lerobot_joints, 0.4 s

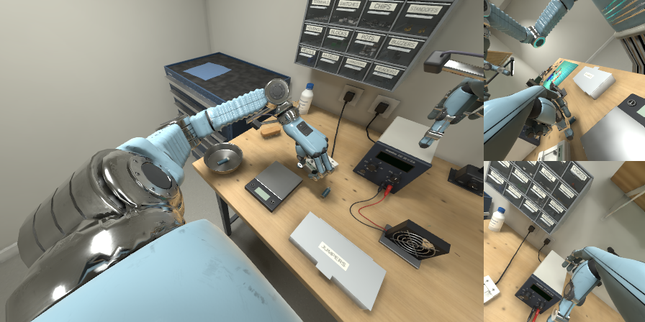R joints 84 40 -46 104 44 -99 66, 598 -16 274, 0 0 -100, 100 0 0, 108, tips 16 23 126, 25 155 127, 7 155 127, -11 156 122, -28 156 103. L joints 35 57 -18 100 106 -78 -62, 465 151 91, 9 -3 -100, 2 100 -3, 29, tips 17 -66 127, 26 -111 127, 6 -112 128, -9 -63 72, -20 -60 62. Torso joints 389. Camera 100 58 485, 45 49 -75, 73 -68 0
{"right_j1.pos": 84.1, "right_j2.pos": 39.7, "right_j3.pos": -45.7, "right_j4.pos": 103.9, "right_j5.pos": 44.5, "right_j6.pos": -99.4, "right_j7.pos": 65.6, "right_grip.pos": 100, "right_thumb_x.pos": 16.1, "right_thumb_y.pos": 22.8, "right_thumb_z.pos": 126.3, "right_index_x.pos": 24.9, "right_index_y.pos": 155.3, "right_index_z.pos": 127.3, "right_middle_x.pos": 6.5, "right_middle_y.pos": 155.1, "right_middle_z.pos": 127.3, "right_ring_x.pos": -11.4, "right_ring_y.pos": 155.8, "right_ring_z.pos": 122.5, "right_little_x.pos": -28.0, "right_little_y.pos": 155.9, "right_little_z.pos": 103.0, "left_j1.pos": 35.2, "left_j2.pos": 57.0, "left_j3.pos": -18.0, "left_j4.pos": 99.8, "left_j5.pos": 106.0, "left_j6.pos": -77.9, "left_j7.pos": -62.1, "left_grip.pos": 27, "left_thumb_x.pos": 16.5, "left_thumb_y.pos": -65.9, "left_thumb_z.pos": 126.6, "left_index_x.pos": 25.5, "left_index_y.pos": -111.4, "left_index_z.pos": 127.2, "left_middle_x.pos": 6.5, "left_middle_y.pos": -111.7, "left_middle_z.pos": 127.6, "left_ring_x.pos": -9.4, "left_ring_y.pos": -62.9, "left_ring_z.pos": 71.9, "left_little_x.pos": -20.4, "left_little_y.pos": -60.3, "left_little_z.pos": 62.3, "t1.pos": 389.4}

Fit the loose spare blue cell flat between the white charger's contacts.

{"right_j1.pos": 84.0, "right_j2.pos": 39.7, "right_j3.pos": -45.7, "right_j4.pos": 103.9, "right_j5.pos": 44.5, "right_j6.pos": -99.4, "right_j7.pos": 65.6, "right_grip.pos": 100, "right_thumb_x.pos": 16.1, "right_thumb_y.pos": 22.8, "right_thumb_z.pos": 126.3, "right_index_x.pos": 24.9, "right_index_y.pos": 155.3, "right_index_z.pos": 127.3, "right_middle_x.pos": 6.6, "right_middle_y.pos": 155.1, "right_middle_z.pos": 127.3, "right_ring_x.pos": -11.4, "right_ring_y.pos": 155.8, "right_ring_z.pos": 122.5, "right_little_x.pos": -28.0, "right_little_y.pos": 155.9, "right_little_z.pos": 103.0, "left_j1.pos": 42.6, "left_j2.pos": 48.5, "left_j3.pos": -25.1, "left_j4.pos": 96.8, "left_j5.pos": 97.3, "left_j6.pos": -73.0, "left_j7.pos": -56.7, "left_grip.pos": 27, "left_thumb_x.pos": 16.6, "left_thumb_y.pos": -66.0, "left_thumb_z.pos": 126.6, "left_index_x.pos": 25.5, "left_index_y.pos": -112.1, "left_index_z.pos": 127.2, "left_middle_x.pos": 6.5, "left_middle_y.pos": -111.7, "left_middle_z.pos": 127.6, "left_ring_x.pos": -9.4, "left_ring_y.pos": -62.9, "left_ring_z.pos": 71.7, "left_little_x.pos": -19.9, "left_little_y.pos": -60.4, "left_little_z.pos": 62.3, "t1.pos": 389.4}
